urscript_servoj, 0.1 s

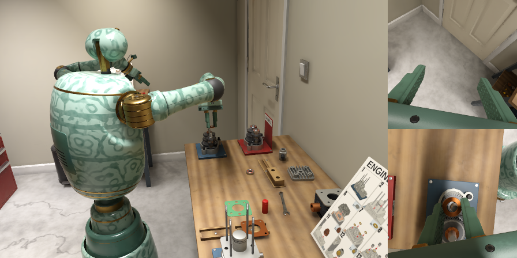R joints 103 11 -101 68 143 -126 28, 528 -106 157, -20 -26 -94, -94 31 12, 26. L joints 46 96 -23 126 -123 72 16, 482 414 306, 70 -3 -72, -4 -100 -1, 79. Torso joints 296. Base. Camera -406 -1128 691, 58 72 -37, 76 -64 -6
servoj([1.7944, 0.1969, -1.7619, 1.1944, 2.4999, -2.2006, 0.4906]) # right
rq_move(196) # right
servoj([0.7977, 1.6697, -0.4004, 2.1991, -2.1474, 1.2595, 0.2828]) # left
rq_move(73) # left
set_torso([0.296])
set_base([0.000, 0.000, 0.0000])

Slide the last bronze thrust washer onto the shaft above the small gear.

servoj([1.7555, 0.1525, -1.7641, 1.1567, 2.4682, -2.1996, 0.4563]) # right
rq_move(255) # right
servoj([0.7981, 1.6696, -0.4005, 2.1988, -2.1464, 1.2587, 0.2824]) # left
set_base([0.000, 0.000, -0.0002])
